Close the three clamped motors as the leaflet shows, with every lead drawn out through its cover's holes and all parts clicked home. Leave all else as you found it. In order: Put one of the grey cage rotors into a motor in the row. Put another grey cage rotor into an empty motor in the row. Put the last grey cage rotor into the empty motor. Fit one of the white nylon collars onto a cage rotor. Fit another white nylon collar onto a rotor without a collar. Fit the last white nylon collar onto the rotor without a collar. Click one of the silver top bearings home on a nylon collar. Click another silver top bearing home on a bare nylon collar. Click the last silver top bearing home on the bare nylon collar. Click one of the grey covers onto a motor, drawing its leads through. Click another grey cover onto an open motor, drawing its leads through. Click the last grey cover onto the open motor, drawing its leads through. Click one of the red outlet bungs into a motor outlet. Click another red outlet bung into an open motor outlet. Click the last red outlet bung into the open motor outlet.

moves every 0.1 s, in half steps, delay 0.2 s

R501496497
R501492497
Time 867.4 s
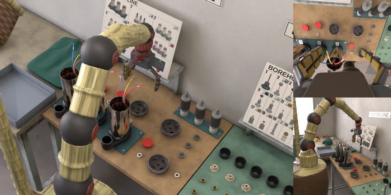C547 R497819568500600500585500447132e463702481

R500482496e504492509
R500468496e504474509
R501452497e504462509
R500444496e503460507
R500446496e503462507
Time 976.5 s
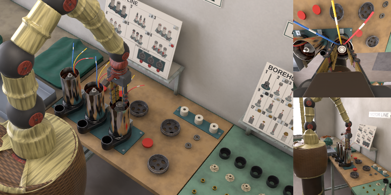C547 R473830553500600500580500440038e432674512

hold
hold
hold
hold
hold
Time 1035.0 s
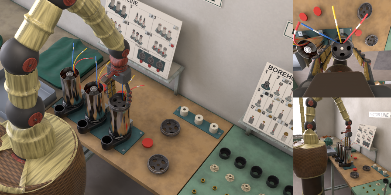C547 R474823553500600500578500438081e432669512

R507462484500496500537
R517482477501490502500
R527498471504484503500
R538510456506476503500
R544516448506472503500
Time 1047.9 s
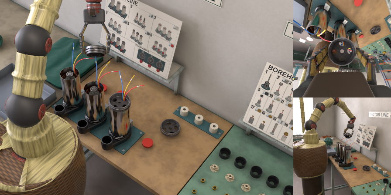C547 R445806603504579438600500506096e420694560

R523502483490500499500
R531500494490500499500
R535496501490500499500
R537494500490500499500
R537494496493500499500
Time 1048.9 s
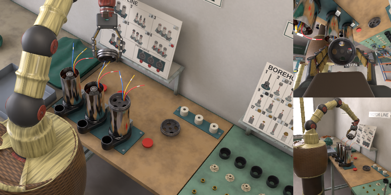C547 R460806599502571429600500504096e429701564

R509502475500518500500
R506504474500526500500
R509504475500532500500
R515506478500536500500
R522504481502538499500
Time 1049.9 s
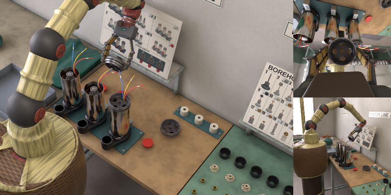C547 R469810588464571439586501450096e446703556

R513494470500534500500
R509496470500532500500
R504498470500530500500
R500498475500532500500
R494498481500534500500
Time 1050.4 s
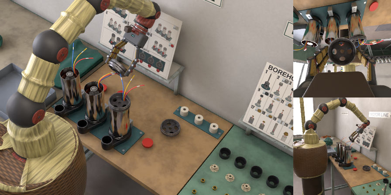C547 R471809582449571451569500428096e454700548

R489498488500532500500
R485498494500530500500
R484498500502522499500
R485494502503512496500
R485490506504504491500
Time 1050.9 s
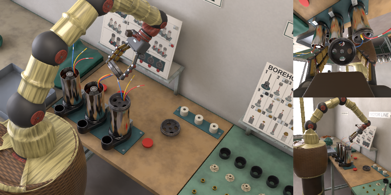C547 R469810581438571467547500412096e456696541

R481488506508496486500
R474484507513488482500
R469482506515482478500
R468482504517476477500
R468484504515472478500
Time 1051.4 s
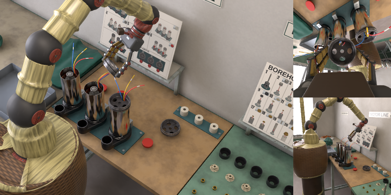C547 R463807583450582471552501415096e446687538

R465486503514470481500
R465488503512470484500
R468492504509470488500
R471494502508474493500
R478496501505482497500
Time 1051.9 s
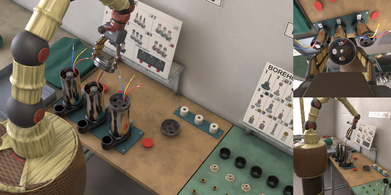C547 R453805585474592471575500434096e431677533

R486496499502488499500
hold
hold
hold
R496498493503500498500
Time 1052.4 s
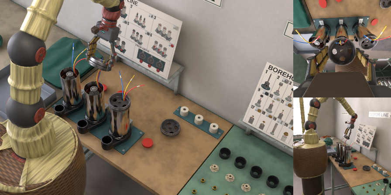C547 R451805585477593470580500439096e428676533

R493502488507500496500
R488510482513500491500
R486516478518500488500
R485524476519500485500
R487530477519500485500
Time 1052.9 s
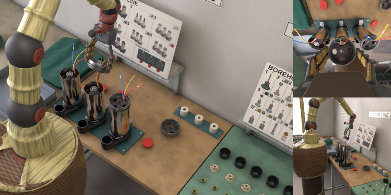C547 R449808582483596478579500439096e424673527

R489536481521500484500
R490536483525500484500
R489534483528500480500
R490530483530500479500
R492522486528500480500
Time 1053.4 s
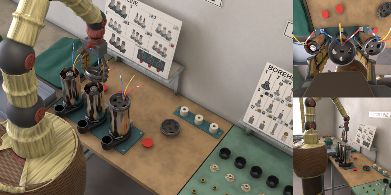C547 R446818578498600498579500439096e417669518

R494516490523500483500
R497510495516500487500
R498506497510498492500
R498500497505498497500
R501496497
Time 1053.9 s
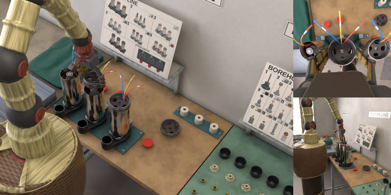C547 R444823576512598516579500439096e413669512

hold
hold
R497506495502500499500
R496516493
R495522491502500499500
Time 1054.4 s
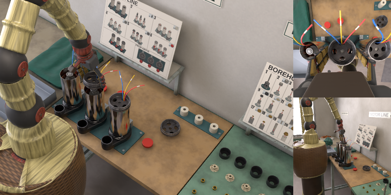C547 R444824576512598517580500440096e413669512

R495520491
R499516494502500499500
R500510496
R502504499
R504498503502502499500
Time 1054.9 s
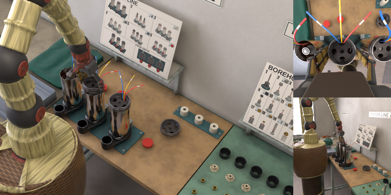C547 R443830575513598518580500440096e414672515

R506496503
R505496502503500498500
R504500500508500493500e495506496
R502502499513500491500
R498504497513500491500
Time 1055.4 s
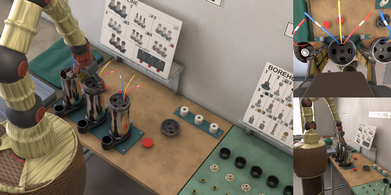C547 R444831576517596521579500439096e414673514

R498504497510500494510
R498502497507500496509
hold
hold
hold
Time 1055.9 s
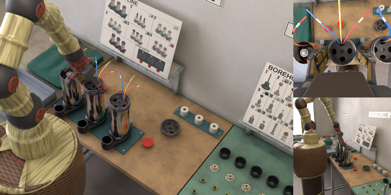C547 R443831575521594528579500439098e409679505

hold
hold
R499494494497500502500
R500490496494500506500
R503486501490500508500
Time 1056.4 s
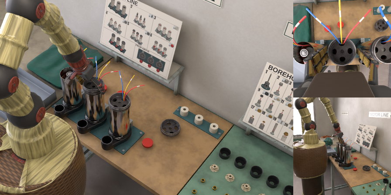C547 R443831575520594526579500439105e409678506

R504484500487500510500
R504480500482500512500
R503474496476500515500e527478545
R501472497476500518500
R499472498477500517500
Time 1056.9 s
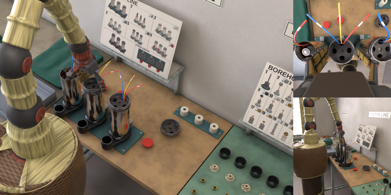C547 R444827576509599511579499439105e416669519

R498478497483500514500
R500484500489500509500
R502490499496500505500
hold
hold
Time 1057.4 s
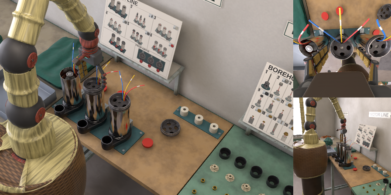C547 R444823576500600500580500439105e418668521

R500498496500500500476
hold
hold
hold
hold
hold
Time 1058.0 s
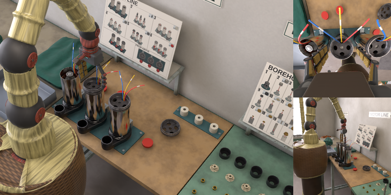C547 R444823576500600500580500439100e418668521

hold
hold
hold
R501500497
R501506497
R501512497
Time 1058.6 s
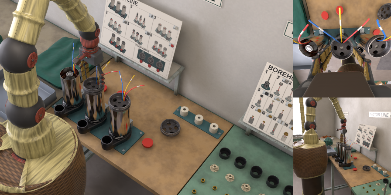C547 R444823576500600500580500439081e418668521

R501514497
R499514498
R500512496
R500514496
R500516496
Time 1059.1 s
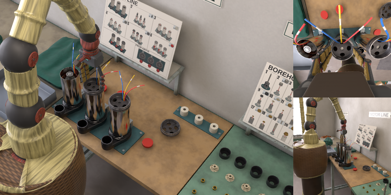C547 R444826576500600500580500439082e420670523

R500518496
R500518496500500500497
R500516496500500500506
hold
hold
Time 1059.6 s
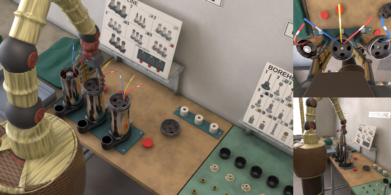C547 R444826576500600501580500439084e420670524

hold
hold
hold
R500506496500500500510
R500494496500500500505
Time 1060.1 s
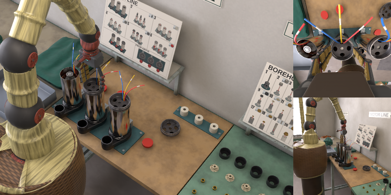C547 R444826576500600500580500439083e420670524

R501472497
R503448496
R510430497501504497500
R520432496501508497528
R547444502500510496500
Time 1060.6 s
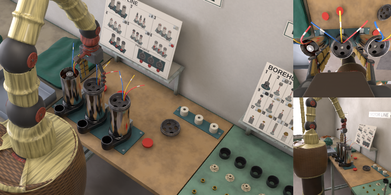C547 R445816576501600501578500438090e417666517

R572458506501512493500
R593474510501516493500
R603484509502518492500
R609492503502518492500
R608496497504516491500
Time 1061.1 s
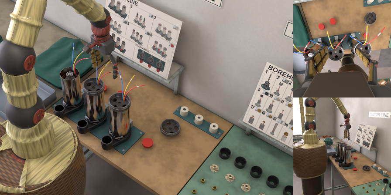C547 R463808578506600501571497429111e421665515

R607506491503516489500
R604512486503518489500
R593518483504516491500
R579522481504514491500
R566524479502510492500
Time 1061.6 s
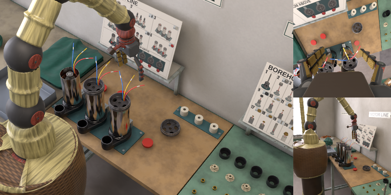C547 R491810576512599503559495419120e432669517

R558526477502510492500
R560534472503512494500
R565544464503514494500
R567556456504516491500
R566562454506516490500
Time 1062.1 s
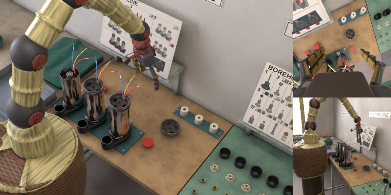C547 R508819570518598503549494413120e443675519

R559570454506516490500
R553570459506514490500
R541564471505512493500
R530552484503510494500
R521538493502508495500
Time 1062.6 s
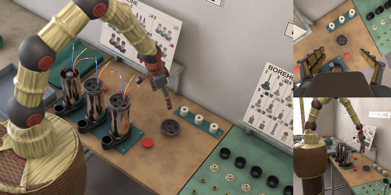C547 R523837560525597505536496407120e456685520

R512530498503506496500
R515536503504506495500
R519554505504508495500
R526572513505512493500
R523584517505514493500
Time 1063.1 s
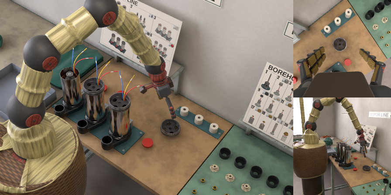C547 R529848560528596506529497404120e462695523

R513582516505512493500
R505570509506510494500
R500546504504506495500e506554510
R498526501504504495500e506534510
R498510501
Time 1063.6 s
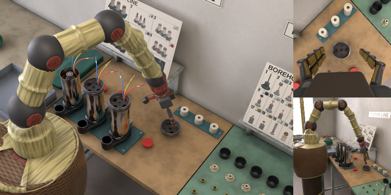C547 R533868563533594506519499402120e466714526

hold
hold
R496498497
hold
R497498499
